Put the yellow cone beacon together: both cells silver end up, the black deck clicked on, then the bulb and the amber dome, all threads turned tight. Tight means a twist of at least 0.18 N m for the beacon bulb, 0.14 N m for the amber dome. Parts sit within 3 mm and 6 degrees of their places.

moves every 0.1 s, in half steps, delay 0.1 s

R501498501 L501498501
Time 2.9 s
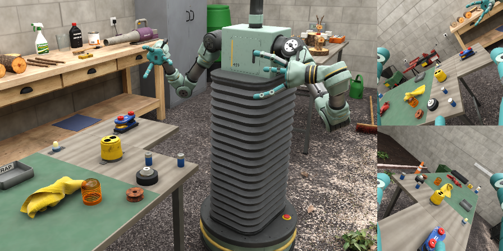C522 R456595680494507400400496506142t500418647i571541647m429541647e492650759 L558578555410507543544506590142t500582647i571459647m429459647e634625572

hold
R503498497500498500500
R507496490500496497500
R512496481500492497500
R518496473500488494500e479500475
R523496464500484494500e474500467
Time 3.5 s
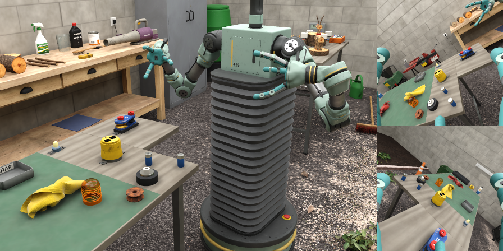C522 R457595679496507400400497504142t500418647i571541647m429541647e491650758 L558578555410507543544506590142t500582647i571459647m429459647e634625572

R528494455501482493500e468500459
R532492448504478493500e462496456
R541490442505474491500e457492449
R548490438507470490500e452488443
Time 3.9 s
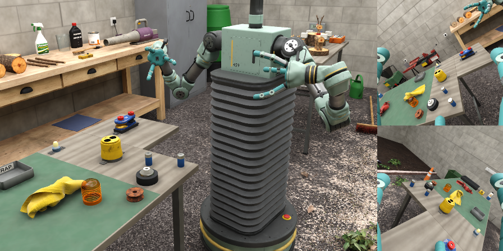C522 R461594671506508400400500494142t500418647i571541647m429541647e486650752 L558578555410507543544506590142t500582647i571459647m429459647e634625572

R555490433508468491500e450486439
R560488433511468494500e446480435
R566488433515466495500e441474431
R573488434518466495500e441466428
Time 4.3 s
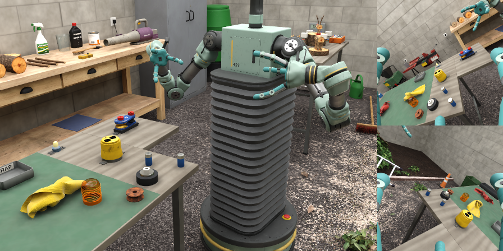C522 R470593660525511404403506476142t500418647i571541647m429541647e478648742 L558578555410507543544506590142t500582647i571459647m429459647e634625572

R577492438523464496500e440460427
R580494444524464501500e441454425
R581498449528466505500e440446424
R581502455531468508500
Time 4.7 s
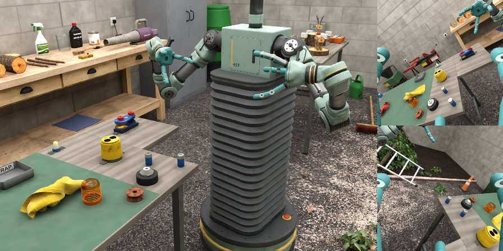C522 R483592649544522413410512457142t500418647i571541647m429541647e467641730 L558578555410507543544506590142t500582647i571459647m429459647e634625572

R580506462537470510500
R574512471540474513500
R569516480540476516500
R560522485542482520500e454418441
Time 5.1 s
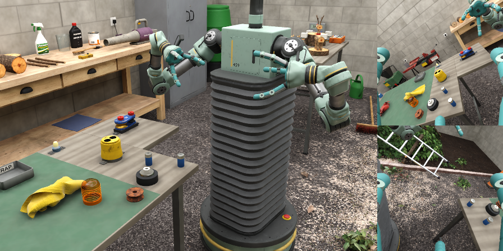C522 R499594641558544432419519444142t500418647i571541647m429541647e455627714 L558578555410507543544506590142t500582647i571459647m429459647e634625572

R551526493542486523500e457412449
R541530500545490526500e460406452
R529532508543494527500e466408460
R517532511543498530500e471408461
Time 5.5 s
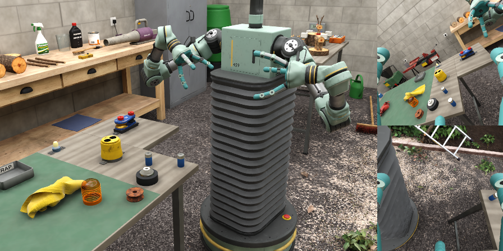C522 R507599640556564448421522443142t500418647i571541647m429541647e450616707 L558578555410507543544506590142t500582647i571459647m429459647e634625572

R506532514541504530500e475408471
R496530519541508530500e481412471
R488528522538512530500e484412479
R482526525536512531500e487414482
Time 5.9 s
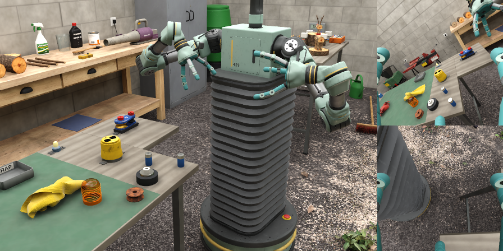C522 R508606642543584467417522449142t500418647i571541647m429541647e445600702 L558578555410507543544506590142t500582647i571459647m429459647e634625572

R477522525532514530500e491420486
R472518526529516530500e493422493
R470514526526518528500e494430497
R468510525522516526500e496432499
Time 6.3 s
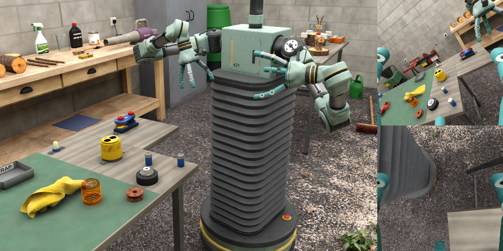C522 R504611646525595482410516460142t500418647i571541647m429541647e443586699 L559578555410507543544506590142t500582647i571459647m429459647e634625572

R468510525521516525500e500444497
R470504524518514522500e500450500
R474500522515514519500e500460500
R479500519512512514500e501468501
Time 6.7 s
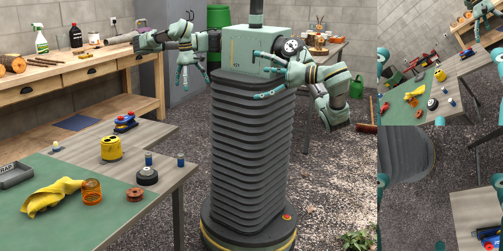C522 R498613650509599494405507471142t500418647i571541647m429541647e443575699 L558578555410507543544506590142t500582647i571459647m429459647e634625572

R482500516509510511500e502472504
R486500512506508508500
hold
R497498506
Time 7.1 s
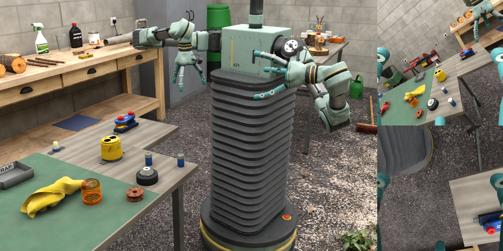C522 R495613653501600499403501477142t500418647i571541647m429541647e443570699 L559578555410507543544506590142t500582647i571459647m429459647e634626572

hold
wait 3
R502496504
R500496506
hold
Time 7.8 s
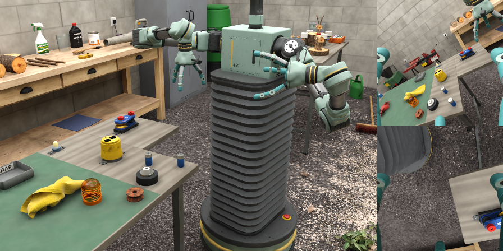C522 R494613653500600500402500478142t500418647i571541647m429541647e443570699 L559578555410507543544506590142t500582647i571459647m429459647e634625572

hold
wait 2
B505501504
B512502510
B521504517
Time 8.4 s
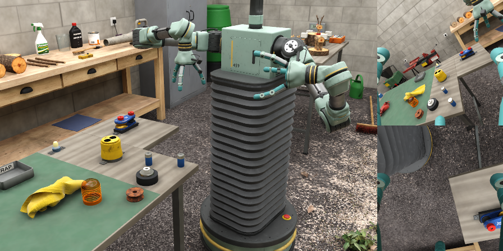C522 R494613653500600500403500478142t500418647i571541647m429541647e443569699 L559578555410507543543506590142t500582647i571459647m429459647e634626572

B529505522
R498500496 B538507528
B544508534
B549509538
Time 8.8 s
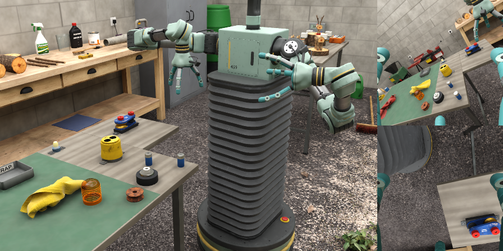C522 R491613639500600500404500472142t500418647i571541647m429541647e437570682 L561578545408507538538506592142t500582647i571459647m429459647e635625566

B552510541
B555511543
B557512545
B557511545
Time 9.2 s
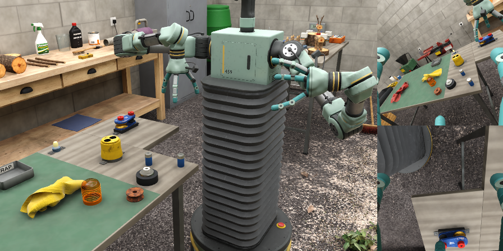C522 R486613611500600500408500461142t500418647i571541647m429541647e429569647 L567578525404507527527506596142t500582647i571459647m429459647e638625555

B556511543
B553510541
B549510538
B543508534
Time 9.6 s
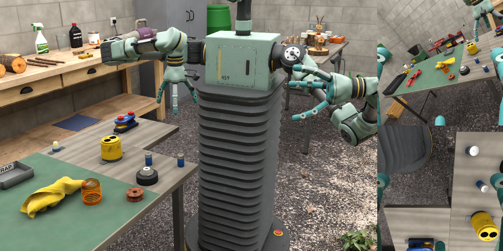C522 R486613580500600500413500450142t500418647i571541647m429541647e424569609 L576578504401507515516506599142t500582647i571459647m429459647e643626543

B537507529
B530505524
B522504517
B513502510
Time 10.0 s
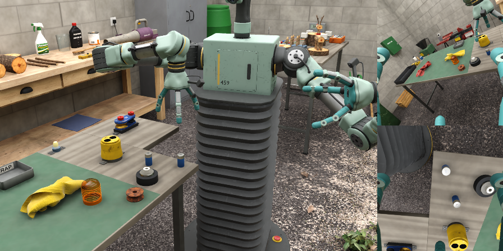C522 R488613558500600500418500443142t500418647i571541647m429541647e423569582 L584578491400507507507506600142t500582647i571459647m429459647e647626535

hold
hold
hold
hold
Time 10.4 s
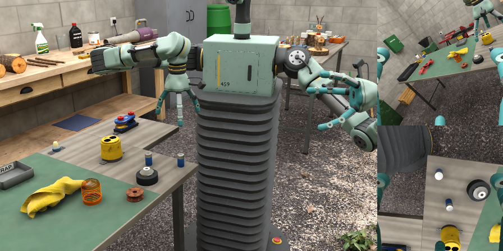C522 R488613554500600500419500442142t500418647i571541647m429541647e423569577 L586578489400507505505506600142t500582647i571459647m429459647e648626534

hold
R499502499t500502500i499499500m501499500
R499504501t500510500i492495500m508495500 L499498501
R499506504t500512500i490494500m510494500
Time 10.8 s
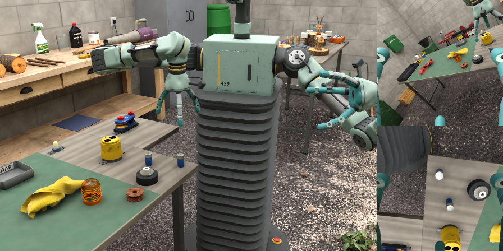C522 R488613554500600500419500442142t500419647i570541647m430541647e423569577 L586578489400507505505506600142t500582647i571459647m429459647e648625534

R500508506t500510500i491495500m509495500
R499510504t500507499i491495499m509495499
R500512503t500506500i491495500m509495500
R499516501t500505500i490495500m510495500
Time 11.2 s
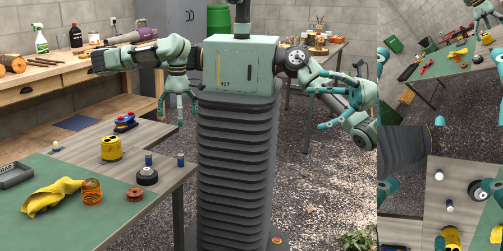C522 R488614554500600500419500442119t500432647i558533647m442533647e423570577 L586578489400507505505506600142t500582647i571459647m429459647e648626534

R500518503t500506500i490494500m510494500
R500520503t500507500i490494500m510494500
R500520503t500508500i490494500m510494500
R500520503t500508500i490494500m510494500
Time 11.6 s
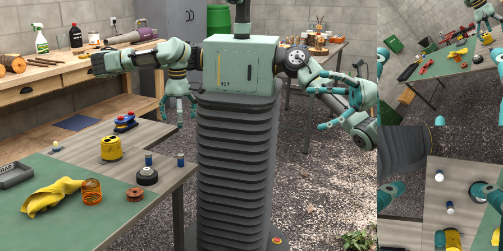C522 R488618554500600500419500442095t500440647i546526647m454526647e423573577 L586578489400507505505506600142t500582647i571459647m429459647e648626534

R500522503t500508500i490494500m510494500
R500526503t500508500i490494500m510494500
R500528500t500510500i489494500m511494500
R501528501t500512500i494497500m506497500
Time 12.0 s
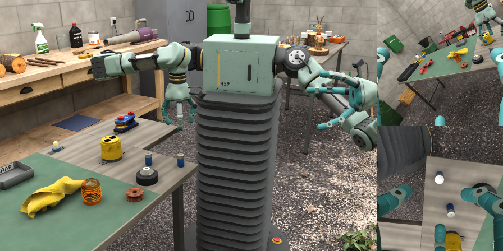C522 R488622554500600500419500442069t500451647i534520647m466520647e423575577 L586578489400507505505506600142t500582647i571459647m429459647e648626534

R501528501t500512500i495497500m505497500
R500528503t500512500i497498500m503498500
R500528503t500504499i493496498m507496498
R499526501t500515494i478487490m522487490
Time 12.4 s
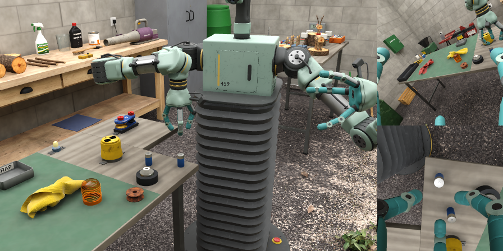C522 R489627554500600500419500442048t500465647i527515647m473515647e423579577 L586578489400507505505506600142t500582647i571459647m429459647e648626534

R499526501t500504499i496498499m504498499
R499526501t500512497i489494495m511494495
R500526503t500496503i512507505m488507505
R500522503
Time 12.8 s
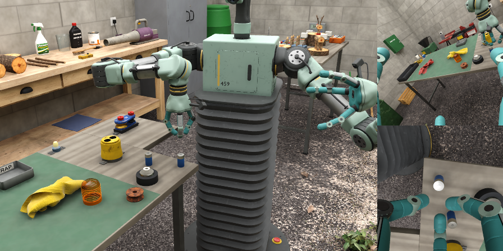C522 R489632554500600500419500442023t500475644i515509643m485509643e423582577 L586578489400507505505506600142t500582647i571459647m429459647e648626534

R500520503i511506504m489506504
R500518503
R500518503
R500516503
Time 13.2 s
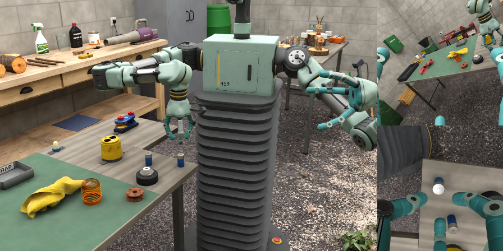C522 R489636554500600500419500442041t500471646i525514647m475514647e423584577 L586578489400507505505506600142t500582647i571459647m429459647e648626534

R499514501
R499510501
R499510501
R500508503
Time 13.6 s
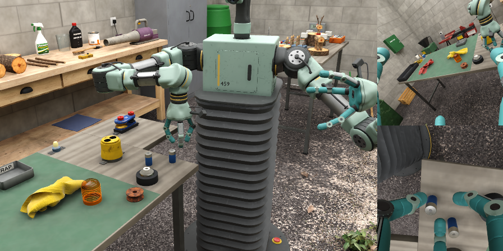C522 R489639554500600500419500442042t500471647i525514647m475514647e423586578 L586578489400507505505506600142t500582647i571459647m429459647e648626534

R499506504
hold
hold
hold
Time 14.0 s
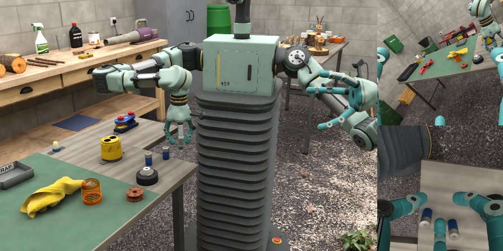C522 R489640554500600500419500442042t500471647i525514647m475514647e423587578 L586578489400507505505506600142t500582647i571459647m429459647e648626534

R484498517
R466498536
R442500561e454502578
R430500574e444498601
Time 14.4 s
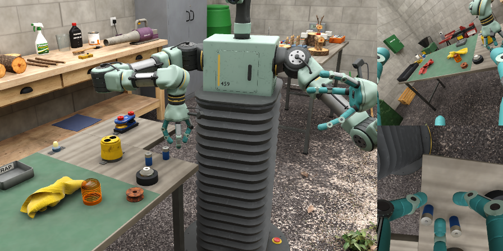C522 R486640557500600500419500442042t500471647i525514647m475514647e421587581 L586578489400507505505506600142t500582647i571459647m429459647e648626534

R440500564e453500591
R463500539
R486498515501500501500
hold
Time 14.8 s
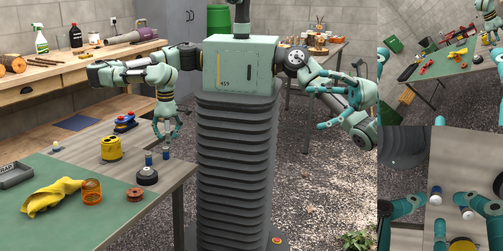C522 R477641567501600500419500442042t500471647i525514647m475514647e413587596 L585578489400507505505506600142t500582647i571459647m429459647e648626534

hold
hold
hold
hold
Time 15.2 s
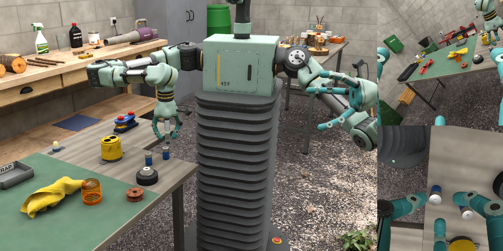C522 R477641566500600500419500442042t500471647i525514647m475514647e413586596 L586578489400507505505506600142t500582647i571459647m429459647e648625534

L499492504
R500500503e500498503 L500486503e499488499
Re500494503 L500478503e499478499
Re502490504 L500468503e499468499
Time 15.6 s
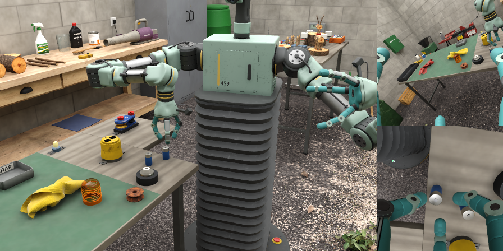C522 R477641566500600500419500442042t500471647i525514647m475514647e413586596 L586577489400507505505506600142t500582647i571459647m429459647e648625534

Re502486504 L499462504e499462499
Re502484507 L499456504e499456499
Re502482507 L500450503e499452499
Re502480507 L500448503e499448499
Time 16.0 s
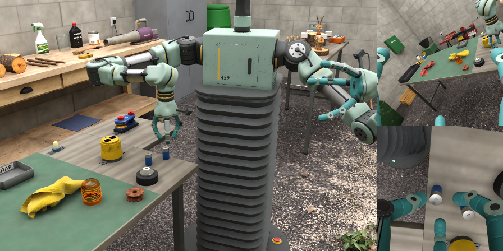C522 R477641566500600500419500442042t500471647i525514647m475514647e413584596 L586571489400507505505506600142t500582647i571459647m429459647e648619534

Re502480507 L500446503e499448499
Re504478507 L500448503e499448499
Re503480506 L500450503e499452499
R500498503e503482506 L497456503e499458499
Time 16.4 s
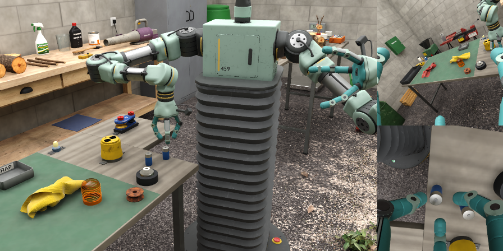C522 R476641566500600500419500442042t500471647i525514647m475514647e414581597 L586562489400507505505506600142t500582647i571459647m429459647e648610534

R500498503e503486506 L497462503e497464497
Re502488504 L497470503e497472497
L500478503e499480499
hold
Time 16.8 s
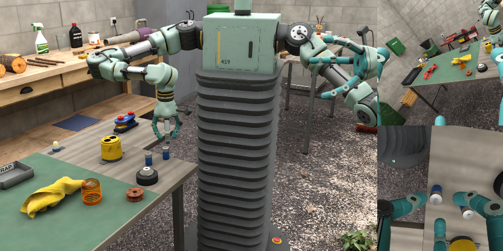C522 R476641566500600500419500442042t500471647i525514647m475514647e414578598 L585556489400507505505506600142t500582647i571459647m429459647e648604534

hold
hold
hold
hold
R493512513t500501500i499500500m501500500
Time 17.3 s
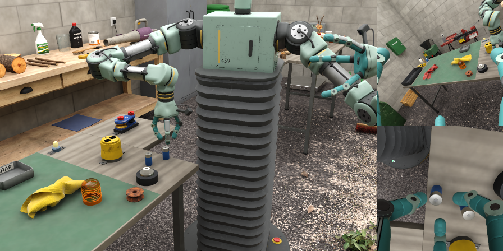C522 R477641566500600500419500442042t500471647i525514647m475514647e414577599 L586556489400507505505506600142t500582647i571459647m429459647e648603534

R486530520t500504499i495497498m505497498
R485546524t500503500i498499500m502499500
R488550519t500504499i495497498m505497498
R495546511t500499501i501501501m499501501
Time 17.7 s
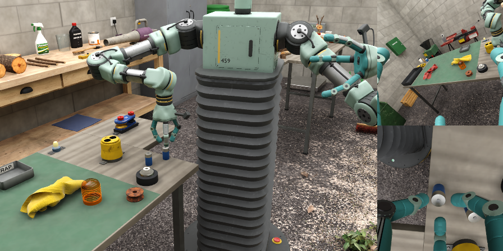C522 R475646569500600500419500442036t500474646i522513646m478513646e414579602 L586555489400507505505506600142t500582647i571459647m429459647e648603534

R497536506t500499501i501500501m499500501
R499522501
hold
hold
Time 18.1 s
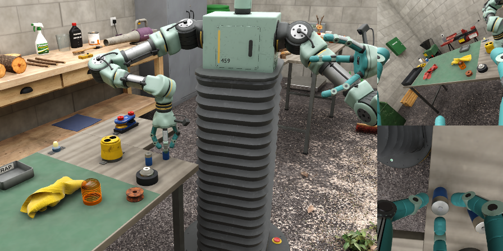C522 R474653570500600500419500442037t500474647i523513647m477513647e414583604 L586555489400507505505506600142t500582647i571459647m429459647e648603534

Rt500505500i496498500m504498500
Rt500506500i495498500m505498500
Rt500506500i495498500m505498500
Rt500506500i495497500m505497500
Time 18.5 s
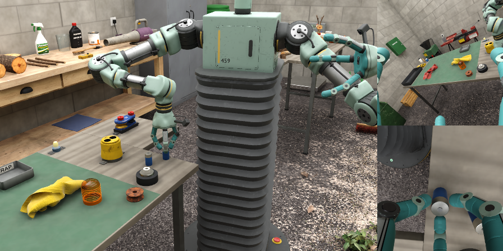C522 R474653570500600500419500442028t500478647i519511647m481511647e414583604 L586555489400507505505506600142t500582647i571459647m429459647e648603534

Rt500506500i495497500m505497500
Rt500501500i498498500m505497500
Rt500505497i494496496m506496496
Rt500511495i487493493m512493493
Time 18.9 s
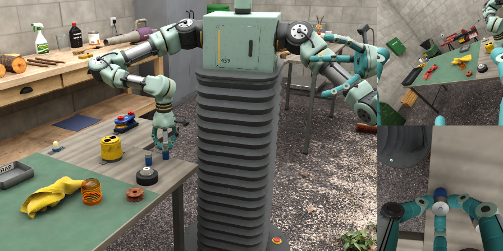C522 R474652570500600500419500442023t500481648i517510648m484510648e414583604 L586555489400507505505506600142t500582647i571459647m429459647e648603534

R500494503t500515493i482490490m516491490
R500474503i483491491
R493450502
R470424502i484490491
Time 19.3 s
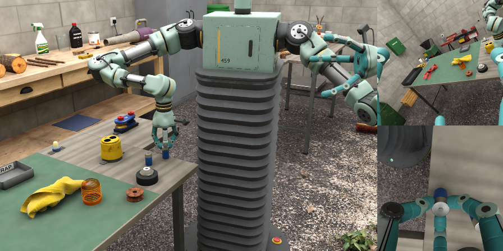C522 R474649570500600500419500442020t500483647i516510646m484509646e413581604 L586555489400507505505506600142t500582647i571459647m429459647e648603534

R442410500
R408416501
R385432502
R370450501
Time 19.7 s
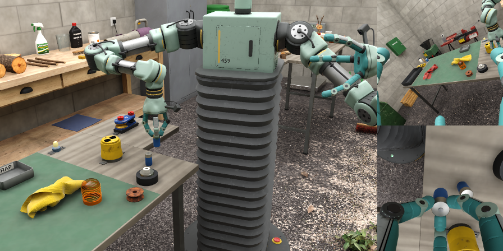C522 R464637569500600500419500442020t500483647i516509646m485509646e409572610 L586555489400507505505506600142t500582647i571459647m429459647e648603534

R364462501
R363468500
R364472501500500500500
R370474501
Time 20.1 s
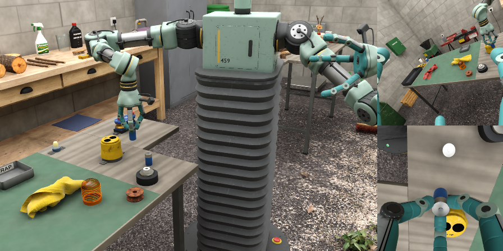C522 R441631569500600500419500442020t500483647i516509646m485509646e406563628 L585555489400507505505506600142t500582647i571459647m429459647e648603534

R381480501
R409492500
R439502500
R470506502
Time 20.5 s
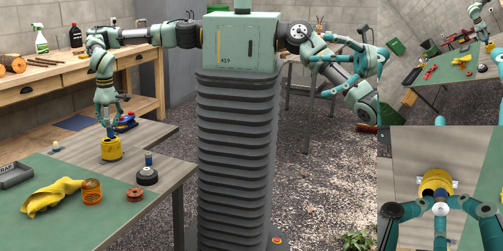C522 R422628569501600500419501442020t500483647i516509646m485509646e406560638 L585555489400507505505506600142t500582647i571459647m429459647e648603534

hold
hold
hold
hold
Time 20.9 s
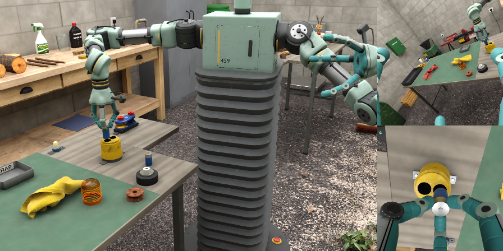C522 R419629569500600500419500442020t500483647i516509646m485509646e406560638 L585555489400507505505506600142t500582647i571459647m429459647e648603534

hold
hold
R503496500
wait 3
R502502504499500499500
